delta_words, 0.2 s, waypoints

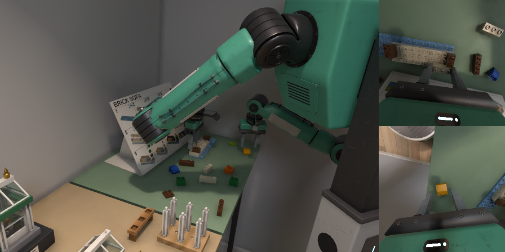R 309 554 1177, 1 98 20, -100 1 -2, 50. L 56 558 1145, 0 100 0, -38 0 -93, 47. Base. Camera 608, 3 38 92, 100 -7 0

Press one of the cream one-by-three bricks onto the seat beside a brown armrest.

R right 0 L down 4 close 10 B500500500
